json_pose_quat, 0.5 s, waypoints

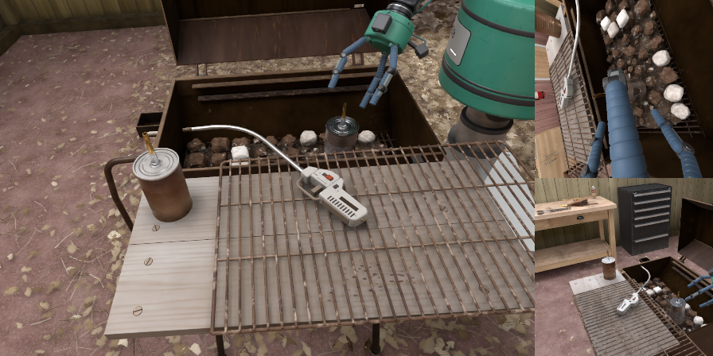R 412 220 183, 37 61 -70, 56 -75 -35, 115. Camera 470 979 675, 16 -68 -72, -98 -17 -5
{"arm": {"position": [0.412, 0.220, 0.183], "rotation": [0.269, -0.894, -0.230, -0.275], "gripper": 0.115}}

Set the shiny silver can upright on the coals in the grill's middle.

{"arm": {"position": [0.406, 0.203, 0.263], "rotation": [0.254, -0.905, -0.185, -0.285]}}
